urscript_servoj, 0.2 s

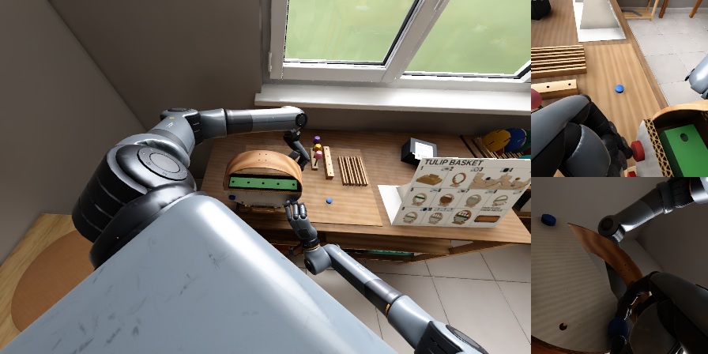R joints 31 20 -90 62 -131 -74 137, 383 138 140, 76 65 0, -33 39 86, 9, tips 17 28 107, 25 62 109, 6 45 65, -13 42 58. L joints 36 56 -49 89 97 -75 -6, 480 212 134, -66 -9 -75, -57 71 42, 0, tips 24 -43 81, 23 -47 124, 6 -44 75, -13 -40 67. Torso joints 734. Base. Head 40 58. Camera 104 44 735, 41 34 -84, 64 -77 0
servoj([0.5471, 0.3505, -1.5720, 1.0886, -2.2869, -1.2850, 2.3996]) # right
rq_move(230) # right
set_thumb([0.017, 0.028, 0.107]) # right
set_index([0.025, 0.062, 0.109]) # right
set_middle([0.006, 0.045, 0.065]) # right
set_ring([-0.013, 0.042, 0.058]) # right
servoj([0.6332, 0.9792, -0.8499, 1.5593, 1.6987, -1.3008, -0.1026]) # left
rq_move(255) # left
set_thumb([0.024, -0.043, 0.081]) # left
set_index([0.023, -0.047, 0.124]) # left
set_middle([0.006, -0.044, 0.075]) # left
set_ring([-0.013, -0.040, 0.067]) # left
set_torso([0.734])
set_base([0.000, 0.000, 0.0000])
set_head([0.6913, 1.0055])

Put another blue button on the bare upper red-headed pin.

servoj([0.5462, 0.3420, -1.5672, 1.0781, -2.2865, -1.2904, 2.3968]) # right
rq_move(241) # right
set_thumb([0.018, 0.029, 0.106]) # right
set_index([0.025, 0.057, 0.107]) # right
set_ring([-0.013, 0.042, 0.059]) # right
servoj([0.6331, 0.9792, -0.8501, 1.5603, 1.6991, -1.3007, -0.1020]) # left
set_thumb([0.024, -0.044, 0.080]) # left
set_index([0.023, -0.048, 0.124]) # left
set_middle([0.006, -0.043, 0.076]) # left
set_base([0.000, 0.000, 0.0003])
